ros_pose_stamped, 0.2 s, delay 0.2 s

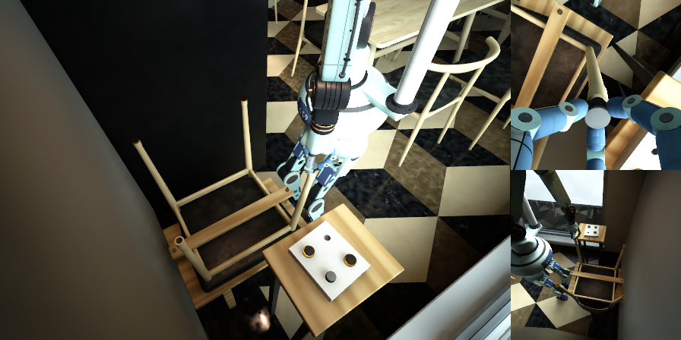R 236 216 119, 1 0 -100, 0 100 0, 19, tips 0 -17 146, 17 10 146, -14 8 146. Base. Camera 619 564 740, -29 -53 -79, -86 51 -2
pose: {position: {x: 0.2363, y: 0.2155, z: 0.1194}, orientation: {x: 0.000, y: 1.000, z: 0.002, w: 0.003}}
gripper: {position: 0.0193}
thumb: {thumb_x: 0.0000, thumb_y: -0.0170, thumb_z: 0.1461}
index: {index_x: 0.0168, index_y: 0.0099, index_z: 0.1462}
middle: {middle_x: -0.0143, middle_y: 0.0082, middle_z: 0.1461}
base: {forward: 0.0000, left: 0.0000, turn_left: 0.000}

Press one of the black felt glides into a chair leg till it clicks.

pose: {position: {x: 0.2362, y: 0.2155, z: 0.1100}, orientation: {x: 0.001, y: 1.000, z: 0.002, w: 0.003}}
gripper: {position: 0.0047}
thumb: {thumb_x: 0.0000, thumb_y: -0.0040, thumb_z: 0.1401}
index: {index_x: -0.0001, index_y: -0.0001, index_z: 0.1363}
middle: {middle_x: 0.0016, middle_y: -0.0008, middle_z: 0.1371}
base: {forward: -0.0001, left: 0.0001, turn_left: 0.000}
